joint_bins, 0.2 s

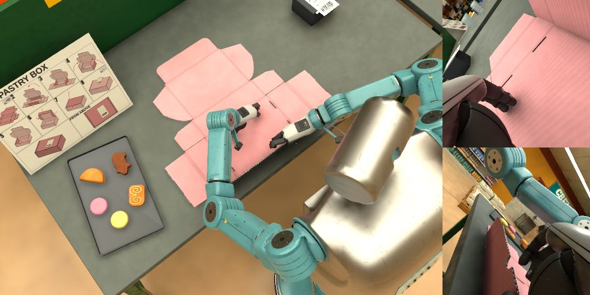R joints 54 49 -78 123 45 -22 2, 396 -17 72, 23 41 -88, 23 86 46, 26, tips 18 19 106, 16 75 108, 6 44 74. L joints 54 11 -48 72 61 -66 -52, 551 1 14, 16 -1 -99, -8 100 -3, 96, tips 13 13 123, 21 -105 124, 3 -108 125. Torso joints 267. Base. Camera -55 454 1527, 35 -20 -91, -61 -79 -6

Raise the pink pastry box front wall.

180 121 78 105 194 160 80 67 128 128 128 128 128 128 128 128 128 128 128 128 128 128 128 128 236 128 128 128 128 128 128 129 129 128 128 128 128 128
